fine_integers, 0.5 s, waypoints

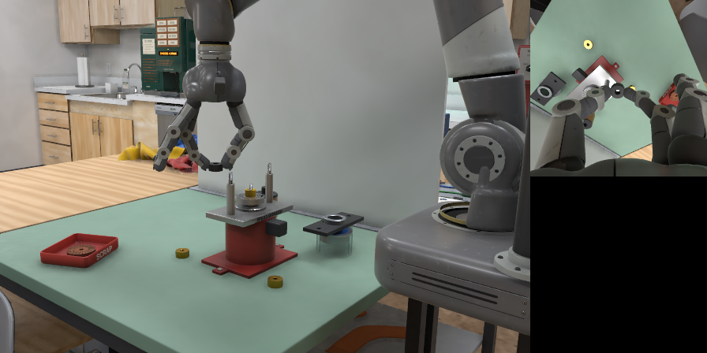R 499 152 230, 1 1 -100, 66 75 1, 19, tips 0 -24 176, 30 99 175, 0 18 178, -30 102 174. Camera -218 831 415, 64 -74 -22, -75 -66 1
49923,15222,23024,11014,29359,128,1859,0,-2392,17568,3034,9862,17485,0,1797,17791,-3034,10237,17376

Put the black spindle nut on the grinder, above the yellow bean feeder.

50374,5136,22060,4654,31104,29,363,0,-1425,17270,3034,9409,17595,0,474,17331,-3034,10792,16992
